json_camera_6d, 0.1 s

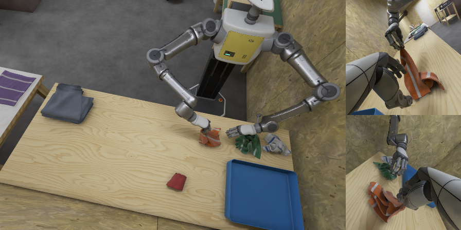R 199 85 1044, 18 51 84, 91 23 -34, 0, tips 18 49 133, 25 55 136, 7 60 135, -12 51 132. L 404 126 1100, -45 43 79, 88 8 46, 59, tips 12 -12 133, 26 -88 137, 6 -86 135, -11 -84 131. Base. Camera 1150, 8 -42 -90
{"right": {"position": [0.199, 0.085, 1.044], "rotation": [0.360, -0.832, 0.422, 0.915, 0.226, -0.335], "gripper": 0.000, "thumb": [0.018, 0.049, 0.133], "index": [0.025, 0.055, 0.136], "middle": [0.007, 0.060, 0.135], "ring": [-0.012, 0.051, 0.132]}, "left": {"position": [0.404, 0.126, 1.100], "rotation": [-0.136, -0.901, 0.412, 0.884, 0.077, 0.461], "gripper": 0.059, "thumb": [0.012, -0.012, 0.133], "index": [0.026, -0.088, 0.137], "middle": [0.006, -0.086, 0.135], "ring": [-0.011, -0.084, 0.131]}, "base": [0.000, 0.000, 0.000]}

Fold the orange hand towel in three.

{"right": {"position": [0.204, 0.071, 1.008], "rotation": [0.368, -0.832, 0.415, 0.902, 0.211, -0.377], "gripper": 0.000, "thumb": [0.023, 0.086, 0.108], "index": [0.019, 0.030, 0.122], "middle": [0.006, 0.046, 0.128], "ring": [-0.012, 0.052, 0.132]}, "left": {"position": [0.413, 0.123, 1.096], "rotation": [-0.162, -0.902, 0.401, 0.868, 0.063, 0.493], "gripper": 0.062, "thumb": [0.012, -0.012, 0.133], "index": [0.026, -0.090, 0.136], "middle": [0.006, -0.089, 0.135], "ring": [-0.011, -0.089, 0.132]}, "base": [0.000, 0.000, 0.000]}
